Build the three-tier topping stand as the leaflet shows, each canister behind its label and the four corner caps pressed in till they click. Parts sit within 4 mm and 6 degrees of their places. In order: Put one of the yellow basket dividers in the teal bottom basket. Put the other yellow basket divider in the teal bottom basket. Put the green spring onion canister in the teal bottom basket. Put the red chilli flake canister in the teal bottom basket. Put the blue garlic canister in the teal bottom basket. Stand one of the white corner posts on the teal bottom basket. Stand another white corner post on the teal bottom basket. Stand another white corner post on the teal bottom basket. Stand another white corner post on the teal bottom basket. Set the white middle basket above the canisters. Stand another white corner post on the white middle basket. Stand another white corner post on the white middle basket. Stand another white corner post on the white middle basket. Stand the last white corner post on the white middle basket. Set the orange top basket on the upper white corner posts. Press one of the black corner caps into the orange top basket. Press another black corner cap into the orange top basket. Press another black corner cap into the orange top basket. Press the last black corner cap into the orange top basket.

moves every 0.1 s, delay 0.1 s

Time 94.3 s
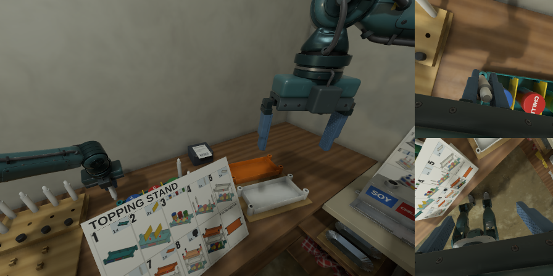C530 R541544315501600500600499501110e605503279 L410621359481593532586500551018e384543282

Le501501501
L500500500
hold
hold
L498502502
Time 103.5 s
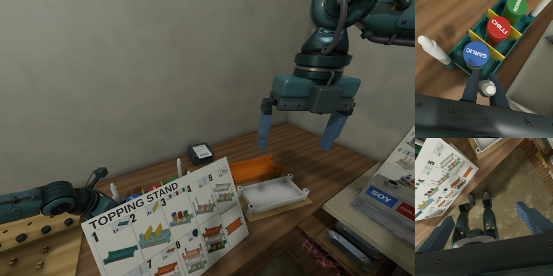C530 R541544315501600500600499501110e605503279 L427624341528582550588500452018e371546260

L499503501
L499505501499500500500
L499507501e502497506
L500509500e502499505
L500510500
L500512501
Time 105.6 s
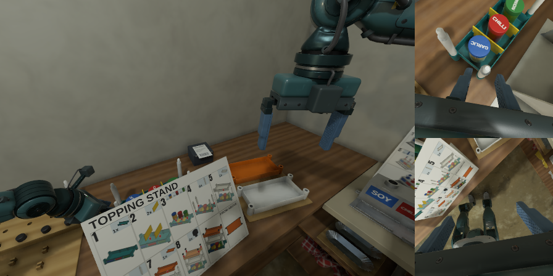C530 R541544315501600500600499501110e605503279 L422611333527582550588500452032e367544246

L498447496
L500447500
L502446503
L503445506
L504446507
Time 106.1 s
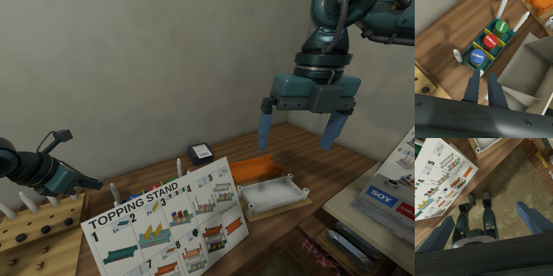C530 R541544315501600500600499501110e605503279 L422581333528582550588500452015e366541243

L504447507e504484514
L503446507
L503446507500500501500
L504448507
L504449507
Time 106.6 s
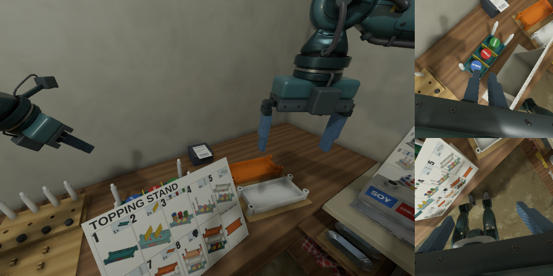C530 R541544315501600500600499501110e605503279 L424552337527582549587500451015e369533251

L504464508
L505485508e506488510
L503517505e500501499
L501542502e495512491
L500554500
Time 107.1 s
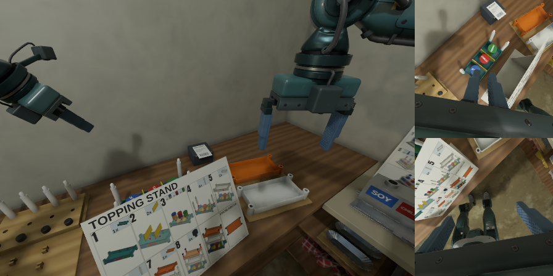C530 R541544315500600500600500501110e605503279 L426551340527583549587500451015e370530254

L500555500
L500555500
L500555499
L500554499
L500550499
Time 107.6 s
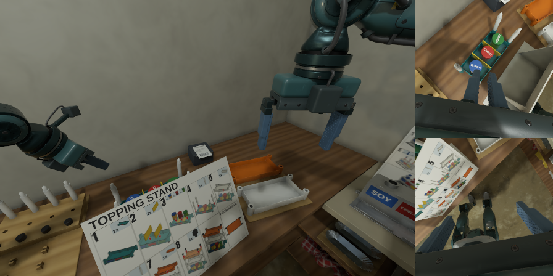C530 R541544315501600500600499501110e605503279 L426581340527583550587500451015e368538251

L500540500
L500528500
L500514500
hold
hold
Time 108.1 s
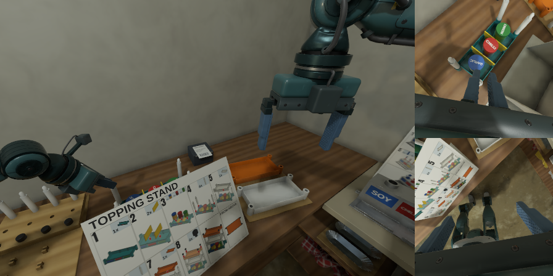C530 R541544315501600500600499501110e605503279 L426594340527583550587500452015e368541251

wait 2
B502498496
B508492484
B516484468
B523476454
L503500501499500500500 B528471444
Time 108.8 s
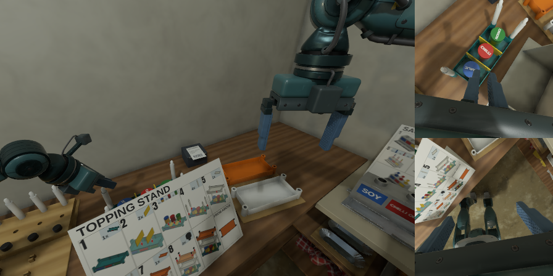C530 R541544315501600500600499501110e608503278 L426594340527582550587500452015e371541256

L501500500 B531468438
B531468438
B528470443
B523476453
B517483466
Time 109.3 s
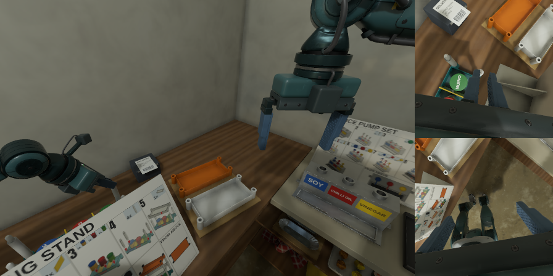C530 R541544315500600499600500501110e607503278 L426594339527583549587500452015e369541254

B509491482
hold
hold
hold
hold
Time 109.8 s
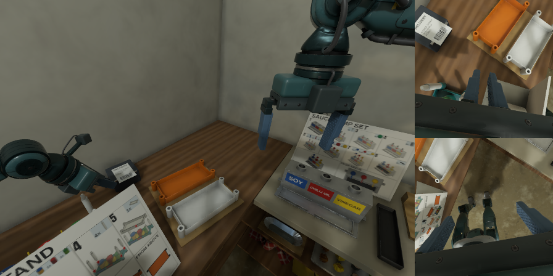C530 R541544315501600500600499501110e605503279 L426594340527583549588500452015e368541251

hold
hold
hold
L510500504498502502500
L521500510496504504500
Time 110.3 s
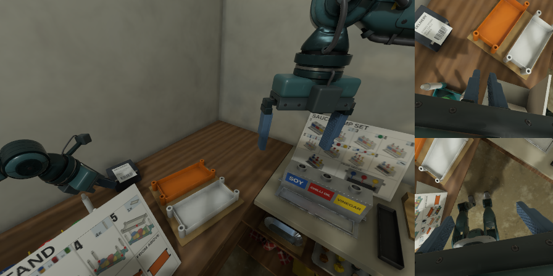C530 R541544315501600500600499501110e605503279 L426594340527583549587500451015e369540253

L533501515493506506500
L541502517491507508500
L546504515490509509500
L547506511490509509500e538487552
L547510505491509509500e542489547
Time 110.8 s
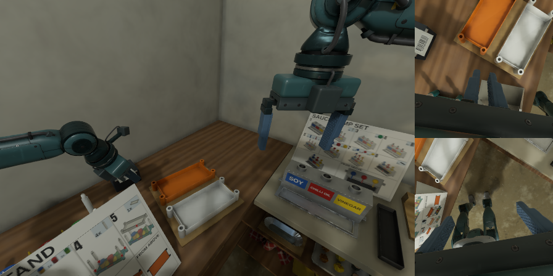C530 R541544315501600500600499501110e605503279 L447596348521592532580502440015e384535281

L547513501491509509500e544494542
L547517495491509508500e545499537
L545519490491509508500
L542523485491508508500
L539525483491508508500
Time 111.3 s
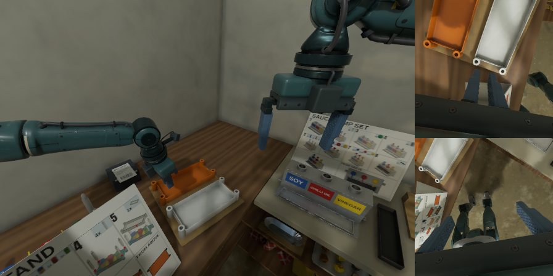C530 R541544315501600500600499501110e605503279 L472604346509599512568502426015e408534301

L531527484492507507500
L523528488494506505500
L517532491497503503500e523515508
L512534494e516514505
L507530497
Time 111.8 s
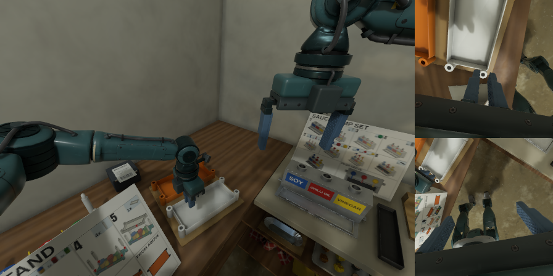C530 R541544315501600500600499501110e605503279 L487621339500600500560500420015e424542307

L503522499
L501512500
L500504500
hold
hold
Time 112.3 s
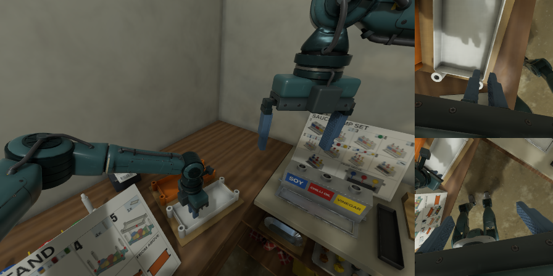C530 R541544315501600500600499501110e605503279 L488629338500600500560500420015e425546308

L508502505
L517505511
L528509517
L534512521
L532515519
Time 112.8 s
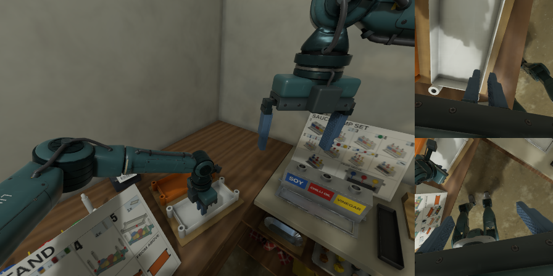C530 R541544315501600500600499501110e605503279 L499633345500600500560500420015e438551309

L525519515
L515523509
L506526504e515515496
L501525501e510512497
L500520500
